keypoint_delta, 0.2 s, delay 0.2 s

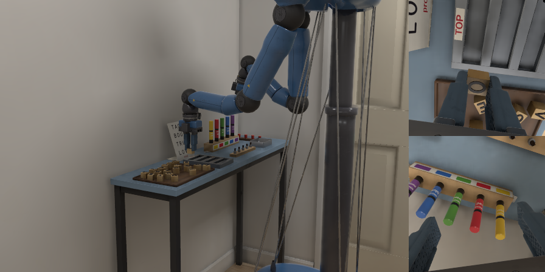R 155 308 2428, -24 95 21, -11 19 -98, 94. L -62 455 2141, 1 100 0, 84 -1 -55, 25. Base. Camera 531, 0 18 98, 100 0 0

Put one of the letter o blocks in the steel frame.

R500500500 L503511521478501515519500486 B500500500
